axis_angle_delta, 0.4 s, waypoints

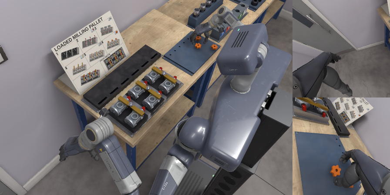R 411 -614 52, 0 0 -100, 82 57 0, 56, tips 15 11 124, 23 83 125, 6 82 125, -10 40 66, -21 39 59. L 403 438 272, -13 7 -99, -93 -35 10, 96, tips 15 12 123, 21 -106 124, 4 -106 125, -13 -107 122, -28 -104 102. Base. Camera -4 662 1215, 31 -50 -81, -83 -56 3

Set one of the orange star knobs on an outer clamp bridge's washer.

right position: -0.1 0.0 -2.0; gripper: 4.2; thumb: 0.0 0.7 0.0; index: 0.0 -0.9 0.0; middle: 0.0 -0.9 0.0; ring: 0.0 0.0 0.0; little: 0.0 0.0 -0.1
base: 0.0 0.0 0.0
